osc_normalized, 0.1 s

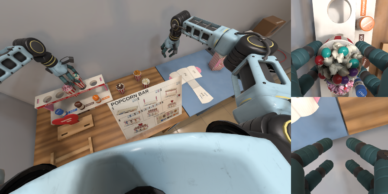R 648 -290 239, 26 -1 -97, 11 99 2, 17, tips 19 -17 131, 19 17 131, -19 17 131, -19 -17 131. L 577 319 218, 4 -16 -99, -98 -21 -1, 43, tips 19 29 131, 19 -30 131, -19 -30 131, -19 28 131. Base. Head -13 62. Camera 119 -14 684, 46 -11 -88, -22 -97 0

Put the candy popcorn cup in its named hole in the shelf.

[0.000, 0.000, 0.000, 0.000, 0.000, 0.000, 0.68, 0.000, 0.000, 0.000, 0.000, 0.000, 0.000, 0.000, 0.000, 0.000, 0.000, 0.000, 0.000, 0.001, 0.000, -0.053, 0.000, 0.000, 0.000, 0.49, 0.000, 0.000, 0.000, 0.000, 0.000, 0.000, 0.000, 0.000, 0.000, 0.000, 0.000, 0.000, 0.000, 0.000, 0.000, 0.000, 0.000]
